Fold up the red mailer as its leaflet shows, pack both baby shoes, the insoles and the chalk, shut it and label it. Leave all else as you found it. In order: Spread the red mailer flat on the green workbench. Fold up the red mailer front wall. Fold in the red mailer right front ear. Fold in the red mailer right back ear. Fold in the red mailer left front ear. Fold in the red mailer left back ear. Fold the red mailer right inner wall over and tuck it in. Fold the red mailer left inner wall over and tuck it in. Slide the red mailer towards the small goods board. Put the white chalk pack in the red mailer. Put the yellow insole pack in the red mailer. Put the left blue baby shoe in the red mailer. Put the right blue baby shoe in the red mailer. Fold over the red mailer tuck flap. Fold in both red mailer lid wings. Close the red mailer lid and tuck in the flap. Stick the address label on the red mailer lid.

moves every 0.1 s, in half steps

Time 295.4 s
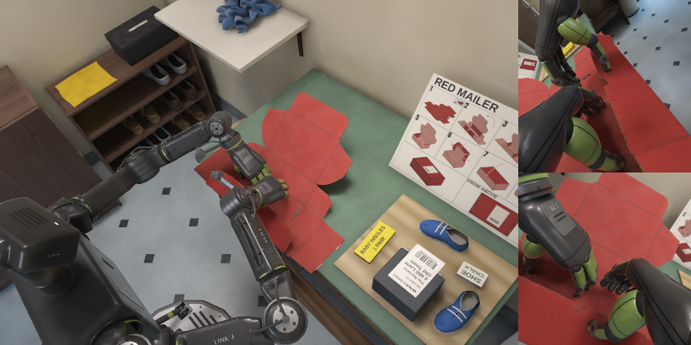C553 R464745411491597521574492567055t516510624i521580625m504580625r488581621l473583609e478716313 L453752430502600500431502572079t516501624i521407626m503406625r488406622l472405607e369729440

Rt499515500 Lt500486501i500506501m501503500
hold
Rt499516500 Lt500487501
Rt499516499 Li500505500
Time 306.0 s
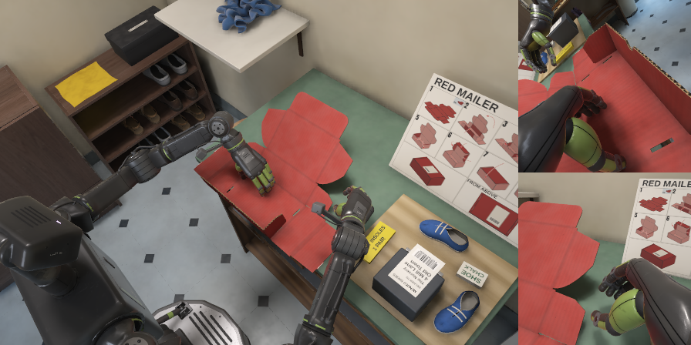C553 R518742400472578556570477567031t515524624i521570625m504570625r488570621l473572610e478728292 L454753430502600499432502573078t517501624i521408625m504408625r488406622l472405607e369729440

R497548524526498489500
R477532522517500494500
R467510527507498501500
R465494511500498508500
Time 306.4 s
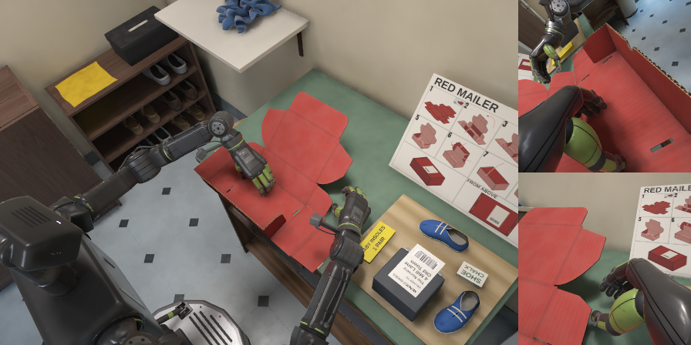C553 R516749407474569568567463564031t515524624i521570625m504570625r488570621l473572610e475737293 L454753430502600499432502573078t517502624i521408625m504409625r488406622l472405607e369729440

R464486489496498513500t500502500i500499500l500499500
R462482479496502510500t501501500m500499500e507480460
R458482481497506506500t501501500m500500501r500498500l500498500
R455482484497508500500t501505499i500497499m500499500
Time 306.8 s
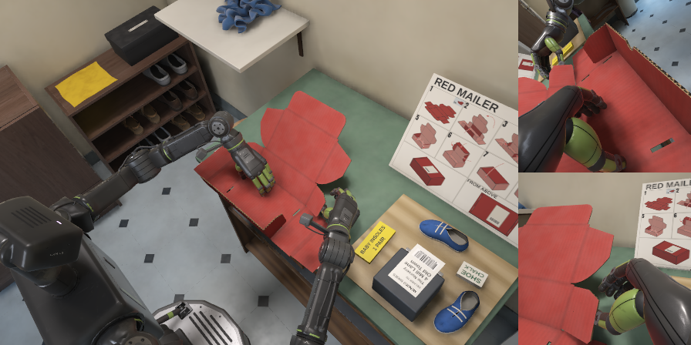C553 R508746403471568567571469563028t514526624i521569625m504569625r488570621l473571610e476733286 L454753430502600499432502573078t517502624i521408625m504409625r488406622l472405607e369729440

R454484488497510497500t502510498i500494499m500497499r500497500l500497500
R452484499497514492500t502517495i500490498m500495498
R452486513494516486500t502516495i500491498m500495498r499497500l500497500
R456486525492514482500t503519492i500489496m500493498
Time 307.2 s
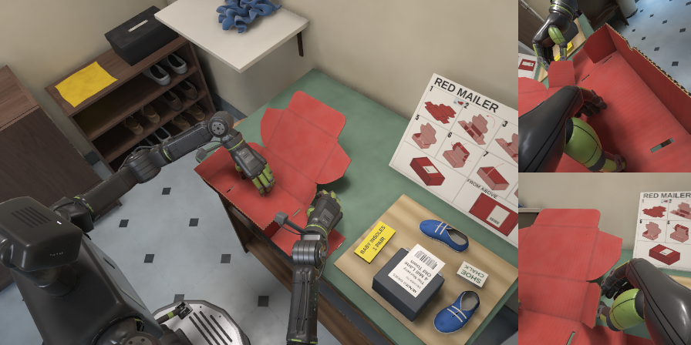C553 R498743402482572567575465557006t515542620i521560624m504565624r488566621l473568610e476733282 L454753430502600499432502573078t517502624i521408625m504409625r488406622l472405607e369729440

R460488532493510478500t502510496i500494498m500495499r500497500l500497500
R466492540493506475500t501511496i500492498m500495499
R472496542493502475500t501507498
R484498529495500485500t498482507i500505503m500503503
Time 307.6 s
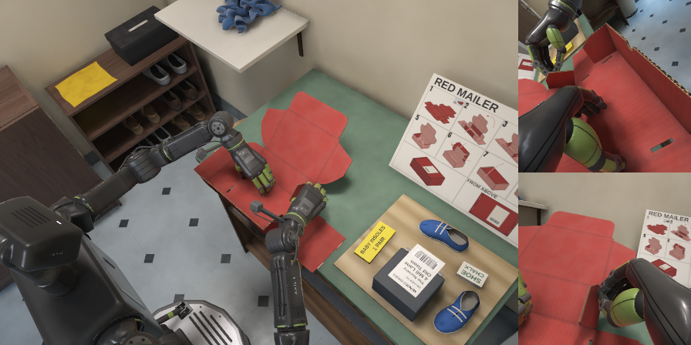C553 R492741409499577564570455555000t516550618i521557623m504559622r488564621l473566610e475737291 L454753430502600499432502573078t517502624i521408625m504409625r488406622l472405607e369729440

Rm500504503
hold
Ri500504500
Ri500503500
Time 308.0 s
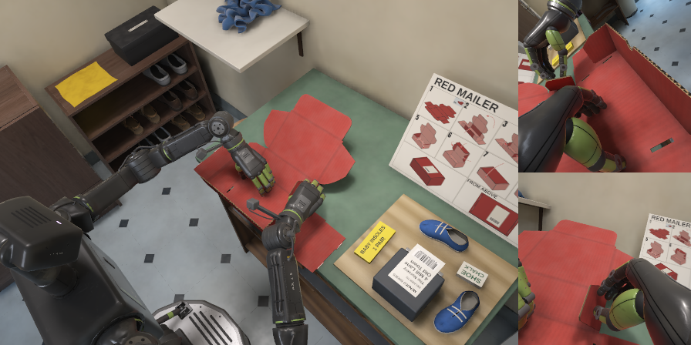C553 R491741410501577563569454555016t514531625i521562625m504563625r488563621l473566610e475737292 L454753430502600499432502573078t517501624i521408625m504408625r488406622l472405607e369729440

hold
hold
R492506520495500487500t501501500i500500501m500499500r500499500l500499500
R485514540492500476500t501502500i500501500m500499500
